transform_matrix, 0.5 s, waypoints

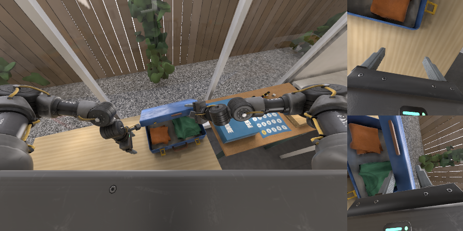R 494 -82 290, 54 54 -64, 66 19 72, 50. L 336 231 184, 3 -13 -99, -96 -28 1, 96. Base. Head 0 58. Camera 119 0 838, 53 0 -85, 0 -100 0
right matrix: -0.513 0.664 0.544 0.494 0.819 0.187 0.543 -0.082 0.259 0.723 -0.640 0.290; gripper: 0.050
left matrix: 0.278 -0.960 0.033 0.336 -0.951 -0.279 -0.131 0.231 0.135 0.005 -0.991 0.184; gripper: 0.096
base: 0.000 0.000 0.000
head: -0.001 1.013

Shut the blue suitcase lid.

right matrix: -0.529 0.619 0.581 0.452 0.814 0.176 0.554 -0.094 0.240 0.766 -0.597 0.237
left matrix: 0.277 -0.960 0.033 0.337 -0.951 -0.279 -0.131 0.231 0.134 0.005 -0.991 0.184
base: 0.000 0.000 -0.001
